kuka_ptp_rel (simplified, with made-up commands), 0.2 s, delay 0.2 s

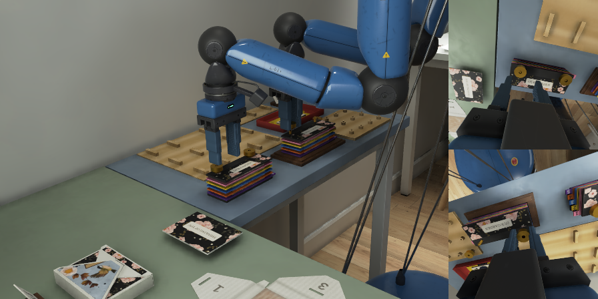R joints -55 13 96 0 -108 -120, 327 133 85, 0 0 -100, 10 100 0, 25. L joints 36 -9 122 0 -113 -35, 309 380 93, 0 0 -100, 1 -100 0, 45. Torso joints 667. Base. Camera -392 1066 504, 66 -65 -38, -71 -70 -6

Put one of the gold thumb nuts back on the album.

R: PTP_REL {A1 0.08, A2 -0.14, A3 0.11, A4 0.00, A5 0.04, A6 -0.08}
R: GRIP(0.4)
L: PTP_REL {A1 -0.02, A2 -0.01, A3 0.07, A4 -0.01, A5 -0.04, A6 0.01}
